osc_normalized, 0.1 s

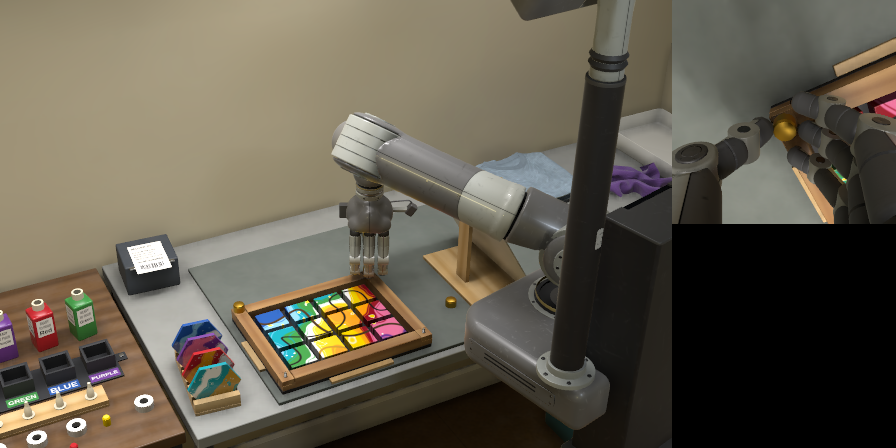R 646 -46 68, 0 0 -100, -77 64 0, 24, tips 0 -23 177, 30 16 177, 0 24 179, -30 15 177. Base. Camera -825 1214 1363, 67 -53 -52, -63 -78 -1

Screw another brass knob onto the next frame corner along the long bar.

[0.000, 0.000, 0.000, 0.000, 0.000, 0.210, 0.59, 0.000, -0.017, 0.004, 0.000, 0.016, 0.003, 0.000, 0.008, 0.000, 0.000, 0.016, 0.003, 0.000, 0.000, 0.000]
